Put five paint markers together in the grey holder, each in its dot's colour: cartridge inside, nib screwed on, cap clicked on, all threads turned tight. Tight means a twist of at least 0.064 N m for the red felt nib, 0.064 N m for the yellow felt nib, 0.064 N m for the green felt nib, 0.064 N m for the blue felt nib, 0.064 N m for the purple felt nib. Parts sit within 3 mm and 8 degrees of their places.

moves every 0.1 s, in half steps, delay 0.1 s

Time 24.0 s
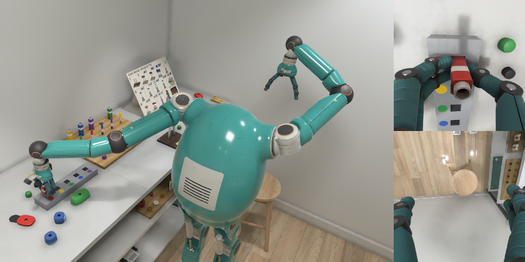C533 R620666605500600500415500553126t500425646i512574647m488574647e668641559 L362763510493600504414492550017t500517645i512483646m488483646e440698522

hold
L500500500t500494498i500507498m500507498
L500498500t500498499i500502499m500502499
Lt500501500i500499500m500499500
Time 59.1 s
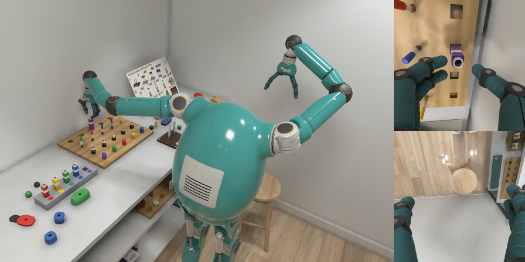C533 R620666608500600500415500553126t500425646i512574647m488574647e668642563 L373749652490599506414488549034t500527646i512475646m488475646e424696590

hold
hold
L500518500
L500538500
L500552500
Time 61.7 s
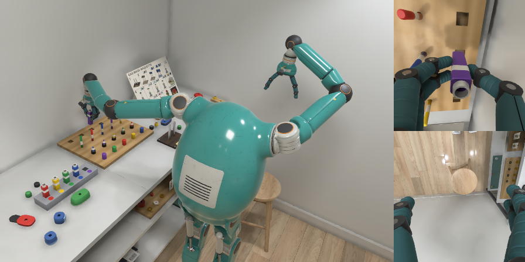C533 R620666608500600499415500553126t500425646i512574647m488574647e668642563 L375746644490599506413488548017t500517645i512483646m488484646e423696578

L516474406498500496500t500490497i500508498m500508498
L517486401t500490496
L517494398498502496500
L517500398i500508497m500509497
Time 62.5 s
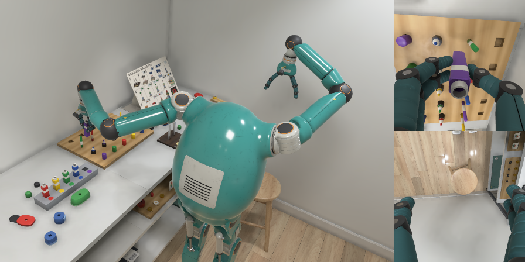C533 R620666608500600500415500553126t500425646i512574647m488574647e668642563 L383742601493600505413492549016t500517645i512483646m488484647e432699538

L516512400
L516512400500500497500
L517514401500500497500
L519518403498500496500
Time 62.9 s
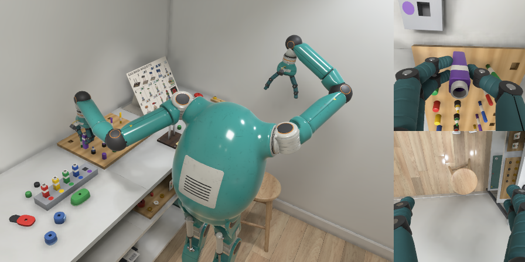C533 R620666608500600499415500553126t500425646i512574647m488574647e668642563 L387744579495600504413493550016t500517645i512483646m488484647e443700523

L515530410e550514453
L511540425
L509542453
L505536478498502499500
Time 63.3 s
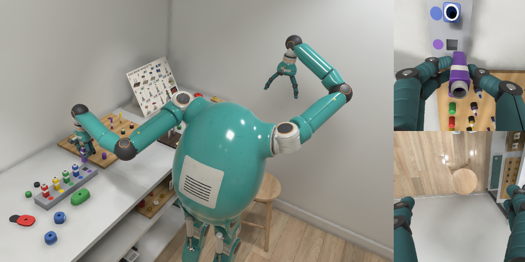C533 R620666608500600499415500553126t500425646i512574647m488574647e668642563 L390751560496600504413495550016t500517645i512483646m488484647e452703515

L501522493
hold
hold
hold
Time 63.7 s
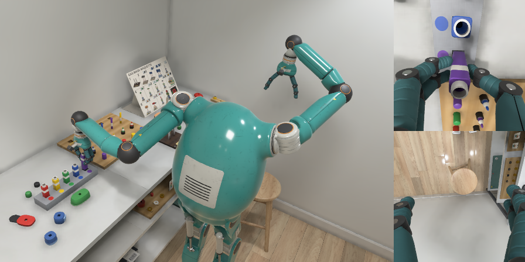C533 R620666608500600500415500553126t500425646i512574647m488574647e668642563 L390755559497600503414496550016t500517645i512483646m488484647e453704514

L500500503498494499500
L500502503497490498500
L500502503497492498500
hold
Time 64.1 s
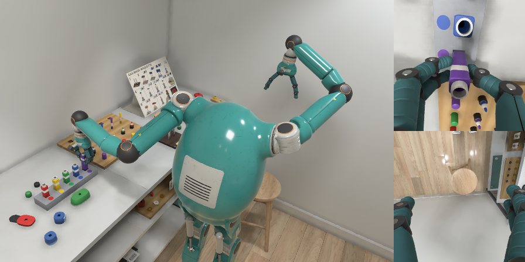C533 R620666608500600500415500553126t500425646i512574647m488574647e668642563 L390755559498600501411498546016t500517645i512483646m488484647e452704515

hold
hold
L500502500501502498500
L498504499
L500506500
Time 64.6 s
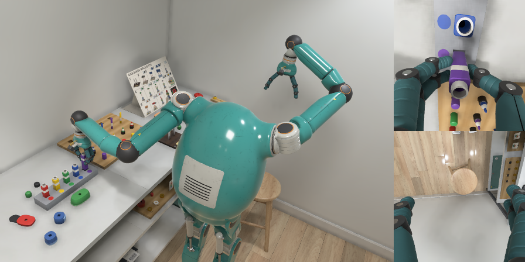C533 R620666608500600500415500553126t500425646i512574647m488574647e668642563 L390756559499600502411498546016t500517645i512483646m488484647e451704515

L500506500
L500510500
L500514500
L500518500
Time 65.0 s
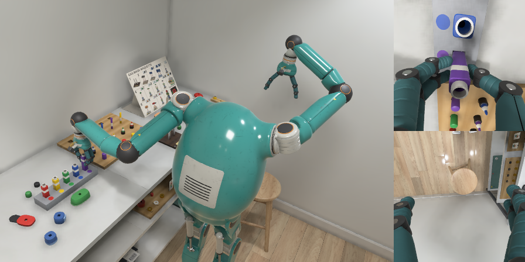C533 R620666608500600500415500553126t500425646i512574647m488574647e668642563 L390758559499600502412498547016t500517645i512483646m488484647e452705516

L500520500
L500522500
L500520500
L500514500
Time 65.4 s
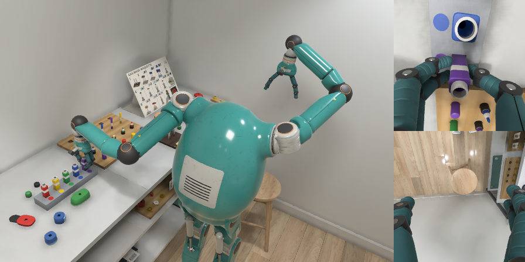C533 R620666608500600500415500553126t500425646i512574647m488574647e668642563 L390763559499600502412498547016t500517645i512483646m488484647e452707516

L500508500
L500504500
hold
hold
L500500500t500495499i500504499m500504499
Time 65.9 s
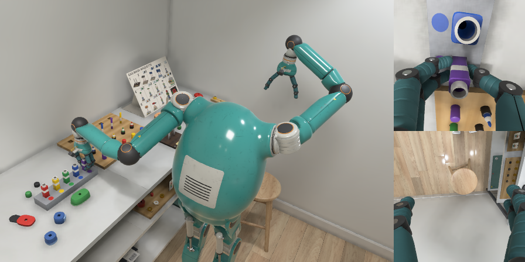C533 R620666608500600500415500553126t500425646i512574647m488574647e668642563 L390764559499600502412498547016t500517645i512483646m488484647e452707516

L500498500t500500501i500501500m500501500
Lt500502500i500498500m500498500e502508501
L500498500t500502500i500497500m500497500
L500490500t500503499i500496500m500496500
L500478500t500506500i500494500m500493500
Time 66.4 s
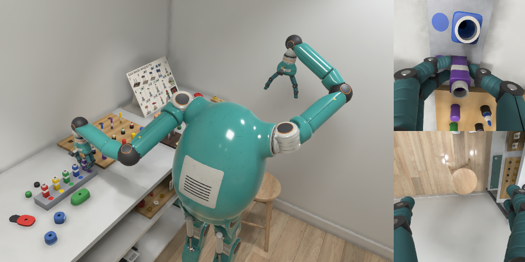C533 R620666608500600499415500553126t500425646i512574647m488574647e668642562 L390763559499600502411498547022t500520645i512480647m488481647e452708516

L500456503502500501500t500506500
L499434502
L499416504500500503500
L500408513500502503500t500501500e484458498
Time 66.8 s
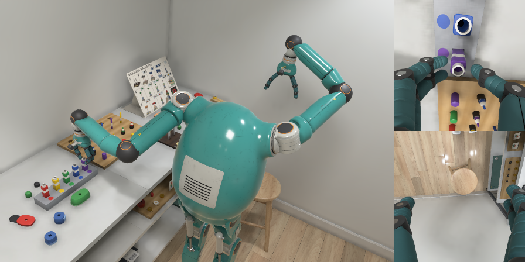C533 R620666608500600499415500553126t500425646i512574647m488574647e668642562 L390749560497600502412496546033t500525645i512475647m488475647e451701514

L498424522502502501500
L495452532
L493480551502500501500
L490498571500500503500
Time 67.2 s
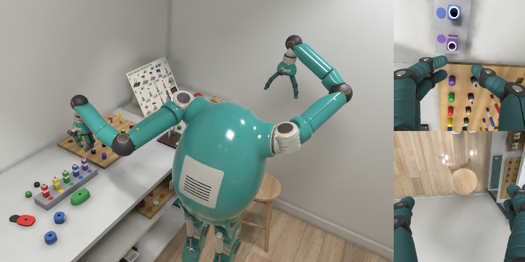C533 R620666608500600500415500553126t500425646i512574647m488574647e668642562 L389737567496600503412495547033t500526645i512475647m488475647e446696517

L487508590502502504500
L486508601502502504500e456514562
L485508606502502504500
L485508608502502504500
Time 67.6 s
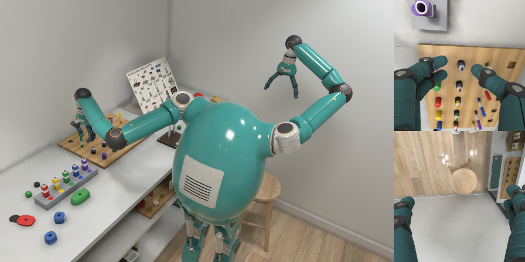C533 R620666608500600499415500553126t500425646i512574647m488574647e668642563 L386739589493600504413492548033t500526645i512475647m488475647e436697530

L485508608503502505500
L485508608503502505500
L486506604501500506500e468506582
L488508595502500504500
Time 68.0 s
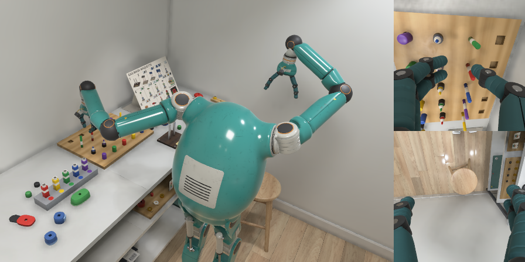C533 R620666608500600500415500553126t500425646i512574647m488574647e668642562 L383741612490599506414488549033t500526645i512475647m488475647e428698548

L490520574
L492532552502502504500
L495540529
L498540512
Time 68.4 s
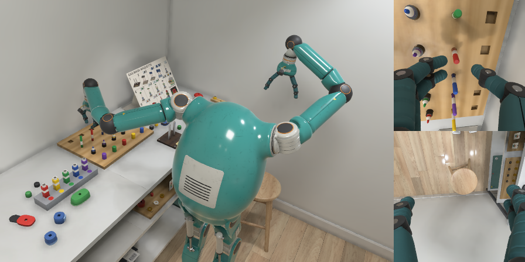C533 R620666608500600499415500553126t500425646i512574647m488574647e668642562 L381747625488599507414486550033t500526645i512475647m488475647e425700558

L500526503
hold
hold
hold
L501510498t500495500i500505500m500506499
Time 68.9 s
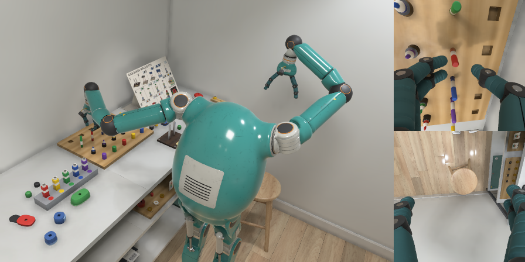C533 R620666608500600500415500553126t500425646i512574647m488574647e668642562 L381751625488599507414486550033t500526645i512475647m488475647e426702558

L503520500
L502524501t500495500i500505500m500506500
L500520500t500495500i500505500m500505500
L500512500t500499500i500501500m500501500
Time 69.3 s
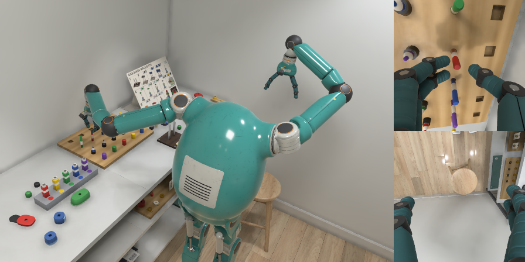C533 R620666608500600500415500553126t500425646i512574647m488574647e668642562 L381755625488599507414486550023t500521645i512480647m488480647e427704558

L500504500t500496499i500504499m500503499
Lt500498500i500502500m500502500
Lt500496499i500503499m500503499
Lt500498500i500502500m500502500
L500502500t500496500i500504500m500504500
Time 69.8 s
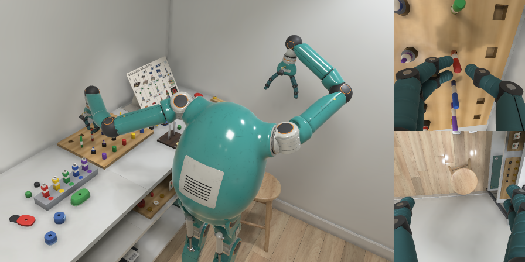C533 R620666608500600500415500553126t500425646i512574647m488574647e668642562 L381756625488599507414486550015t500516645i512484646m488484646e427704558

Lt500497501
Lt500497501i500504501m500504501
Lt500496500i500504500m500504500
Lt500495500i500505500m500505500
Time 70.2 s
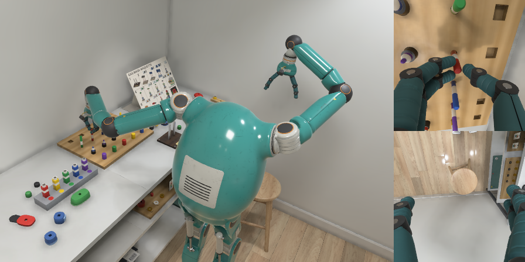C533 R620666608500600500415500553126t500425646i512574647m488574647e668642562 L381756625488599507414486550007t500512646i512488647m488488647e427704558

L500498500t500495500i500505500m500505500
L500486500t500497500i500505500m500505500
L500474497t500501500i500505500m500500499
L498466486t500497499i500501499m500502499
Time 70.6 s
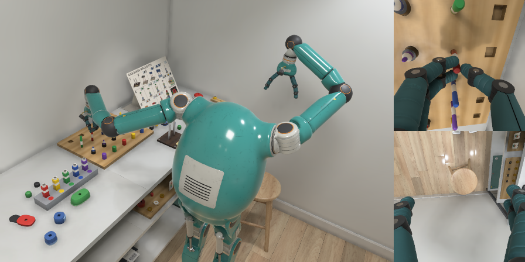C533 R620666608500600499415500553126t500425646i512574647m488574647e668642562 L381753625488599507414486550002t500510646i512492647m488491647e426703558

L495464471e501488480
L490466446e506488464
L485466422498500499500e511484447
L484468408
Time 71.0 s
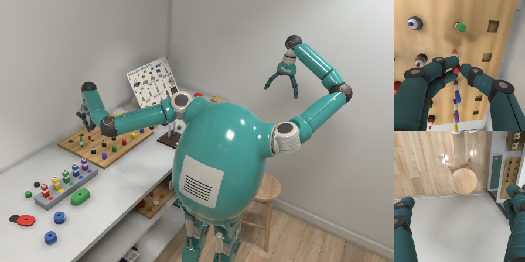C533 R620666608500600499415500553126t500425646i512574647m488574647e668642563 L379745614488599506414486550001t500509646i512491647m488490647e428700550

L484470405500500497500
L483472402
L482476401498500499500
L483478402497500498500e521484451
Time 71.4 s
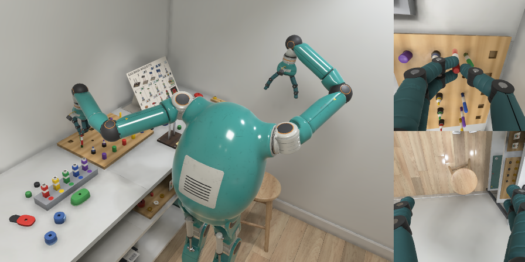C533 R620666608500600500415500553126t500425646i512574647m488574647e668642563 L375739592489599506414487550001t500509646i512491647m488490647e432695536

L483478402
L482478401
L480478400498500499500e523484462
L482480401497500498500e518500474
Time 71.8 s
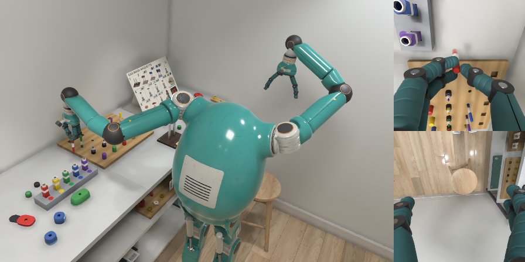C533 R620666608500600499415500553126t500425646i512574647m488574647e668642563 L372734570490599505414489550001t500509646i512491647m488490647e437691526

L483482402e516500477
L482482401498500499500e516486477
L482482401498500499500e512482482
L482482401e507490488
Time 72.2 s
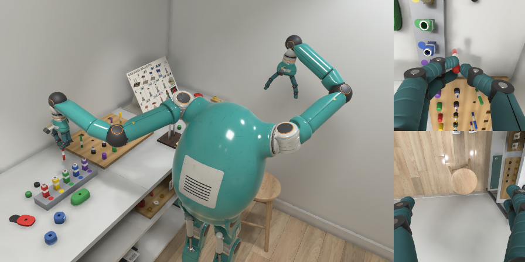C533 R620666608500600499415500553126t500425646i512574647m488574647e668642563 L368730548492600504414491550001t500509646i512491647m488490647e441689522

L482486401498500499500e502494494
L480488400e499494502
L482490401497500500500e493492509
L482498407e487490513
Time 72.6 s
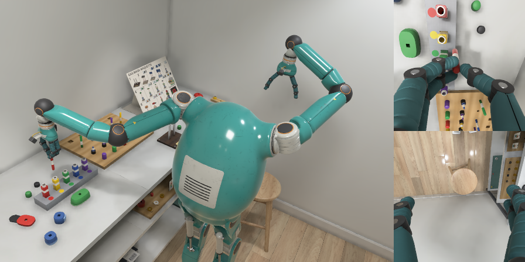C533 R620666608500600499415500553126t500425646i512574647m488574647e668642563 L364727526493600503414492550001t500509646i512491647m488490647e440688522

L483506415497500500500e483486518
L487518439e486490514
L492522465497500500500e493498509
L497514485
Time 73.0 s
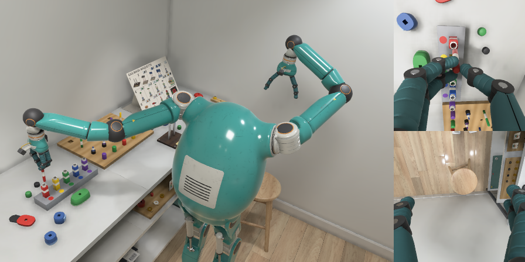C533 R620666608500600500415500553126t500425646i512574647m488574647e668642563 L362730511493600502414493550001t500509646i512491647m488490647e437686525

L497504498
hold
hold
L500500500
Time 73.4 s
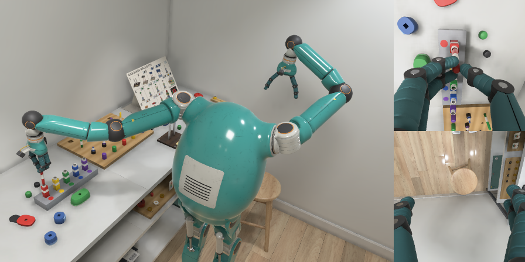C533 R620666608500600499415500553126t500425646i512574647m488574647e668642563 L361730511493600502414493550001t500509646i512491647m488490647e437686525

L500502497501500498500
L500504497
L500504500
L500506500
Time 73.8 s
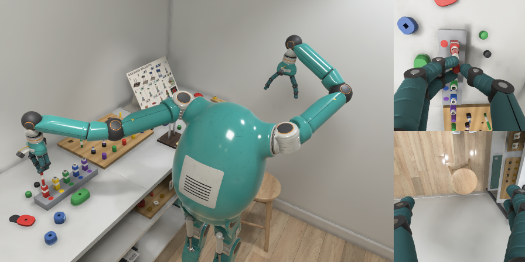C533 R620666608500600500415500553126t500425646i512574647m488574647e668642563 L361731511494600502414494550001t500509646i512491647m488490647e437685526

L500506500
L500508500
L500512500
L500520500
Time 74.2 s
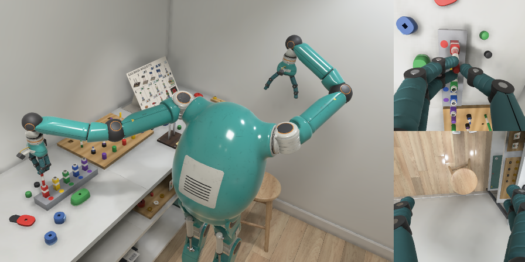C533 R620666608500600500415500553126t500425646i512574647m488574647e668642563 L362733511494600502414494550001t500509646i512491647m488490647e437686526

L500528500
L500538500
L500546500
L500548500
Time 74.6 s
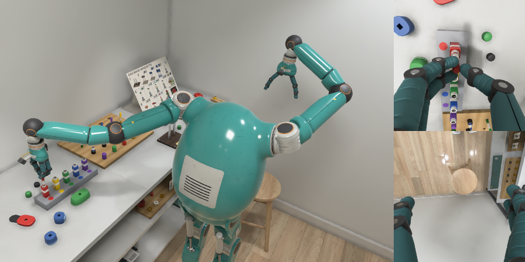C533 R620666608500600500415500553126t500425646i512574647m488574647e668642563 L361741511494600502414494551001t500509646i512491647m488490647e437690526

L500546500
L500536500
L500524500502498501500
L500512500
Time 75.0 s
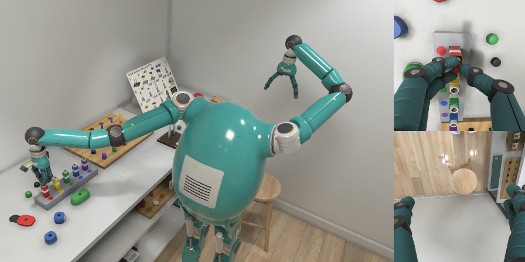C533 R620666608500600500415500553126t500425646i512574647m488574647e668642563 L362749511494600503414493550001t500509646i512491647m488490647e438694527

L498504499500500500500
hold
hold
L500500500t500498499
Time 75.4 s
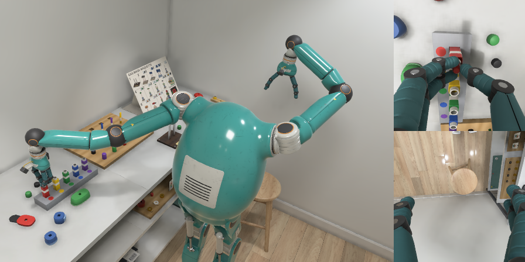C533 R620666608500600500415500553126t500425646i512574647m488574647e668642563 L361749511494600502414493550001t500509646i512491646m488490647e437694527

Lt500501499i500498500m500499499
Lt500507499i500493500m500495499
L500498500t500510500i500490501m500491500
L499490502t500510500i500491500m500491500
L501482506i500492500m500493500e500502500
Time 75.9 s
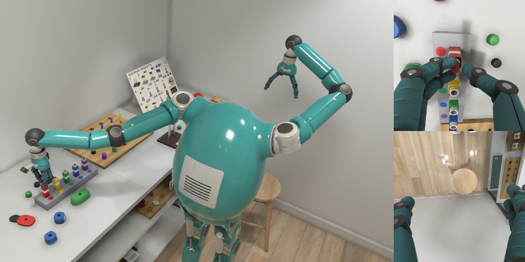C533 R620666608500600500415500553126t500425646i512574647m488574647e668642563 L361749511494600503414493550014t500516645i512485647m488485647e437693527

L508478525i500497500m500497500
L517480546i500499500
L522482571m500501500
L527486591500500497500i500501500e517538495
